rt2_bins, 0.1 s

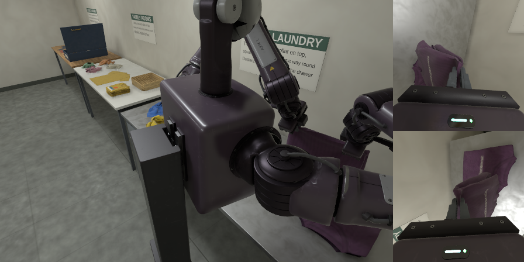R 519 -106 1238, 62 25 -74, -69 -27 -67, 6. L 449 81 1238, 62 25 -75, 70 26 67, 8. Base. Camera -172 -438 1693, 32 78 -54, 92 -40 -4

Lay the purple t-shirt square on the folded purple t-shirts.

0 128 128 128 128 128 128 241 128 128 128 128 128 128 237 123 114 123
